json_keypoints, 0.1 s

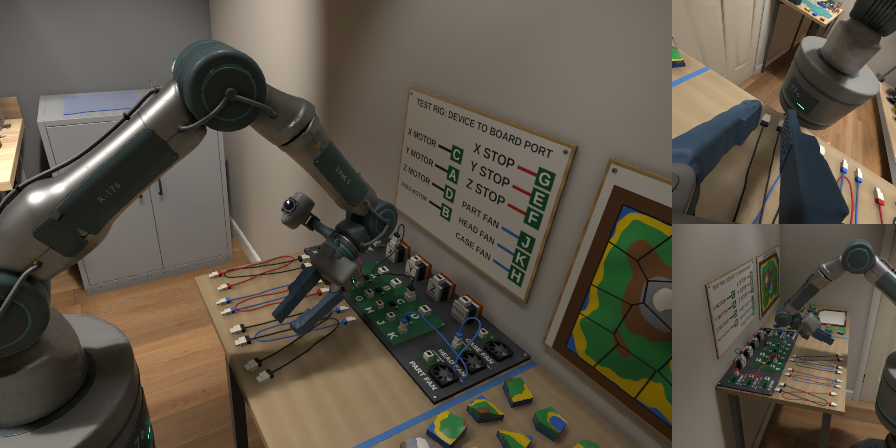R 407 107 100, -67 -54 -51, -66 75 9, 29. Base. Camera 431 -500 628, 9 87 -49, 100 -8 5
{"arm": {"points": [487.5, 171.1, 161.2, 423.2, 88.4, 97.7, 390.7, 125.0, 102.0]}, "base": [0.0, 0.0, 0.000]}

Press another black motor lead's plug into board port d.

{"arm": {"points": [481.8, 147.4, 111.4, 407.3, 63.2, 62.8, 376.7, 101.1, 69.0]}, "base": [-0.1, -0.1, 0.000]}
